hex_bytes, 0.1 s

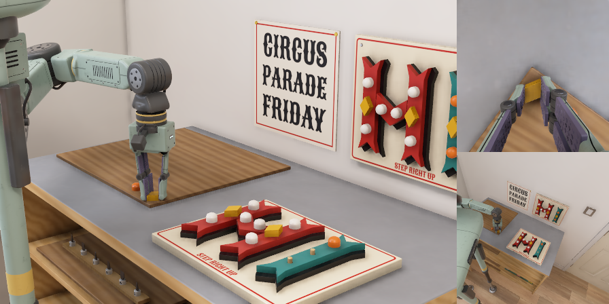R -163 526 1419, 0 100 0, -96 0 29, 22. Base. Camera 556, 0 30 95, 100 1 0

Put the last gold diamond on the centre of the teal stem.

8018007C3800800800E42800800800
